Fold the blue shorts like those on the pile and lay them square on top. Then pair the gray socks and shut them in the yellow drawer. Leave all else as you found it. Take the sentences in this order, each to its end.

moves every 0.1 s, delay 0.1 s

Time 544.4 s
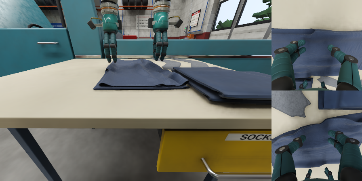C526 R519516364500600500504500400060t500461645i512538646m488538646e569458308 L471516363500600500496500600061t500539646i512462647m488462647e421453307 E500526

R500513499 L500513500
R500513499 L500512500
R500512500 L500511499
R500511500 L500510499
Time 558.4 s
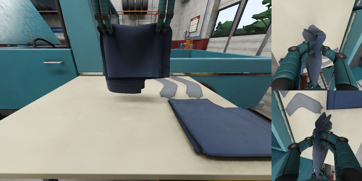C526 R518489354501595531499531405002t500493643i512513645m488512645e568459287 L469488354500595531501469595003t500512645i512492645m488492646e418447285 E500526

hold
B499498500
B498495500
L501499499 B496491500
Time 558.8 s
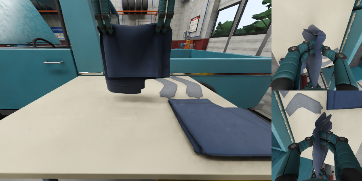C526 R518490354501595531499531405002t500493643i512513645m488512645e569459287 L469488354500595531501469595003t500512645i512492645m488492646e418447284 E500526

B493487500
B491483500
B490479499
B489476499
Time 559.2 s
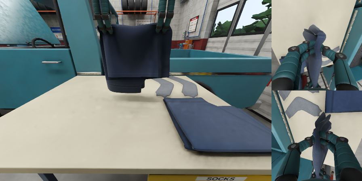C526 R518489354501595531499531405002t500493643i512513645m488512645e569459288 L469488354500595531501469595003t500512645i512492645m488492646e418447285 E500526

B488473500
B486470500
B484468500
B484466500
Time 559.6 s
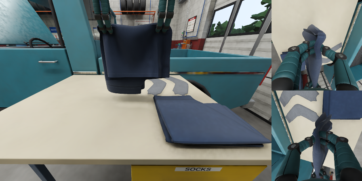C526 R518490354501595531499531405002t500493643i512513645m488512645e568459287 L469488354500595531501469595003t500512645i512492645m488492646e418447284 E500526

B483465499
B482463499
B482462500
B482462500
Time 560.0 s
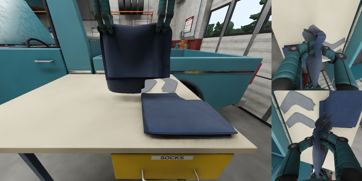C526 R518490354501595531499531405002t500493643i512513645m488512645e568459287 L469488354500595531501469595003t500512645i512492645m488492646e418447285 E500526

B482463499
B482463499
B483464500
B484465500
